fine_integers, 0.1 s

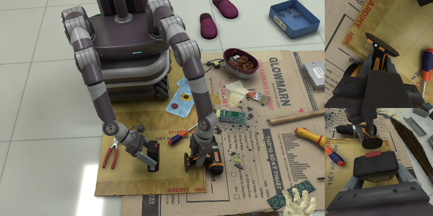R 590 130 112, 27 72 -64, 94 -5 34, 80. L 577 305 50, 19 -22 -95, -89 -44 -8, 39. Camera 1331 278 1335, -63 -7 -77, -1 100 -9
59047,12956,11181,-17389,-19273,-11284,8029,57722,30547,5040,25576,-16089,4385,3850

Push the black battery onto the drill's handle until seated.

59064,14420,11831,-16517,-20811,-12525,7000,57242,30726,5735,25011,-15420,4858,2862
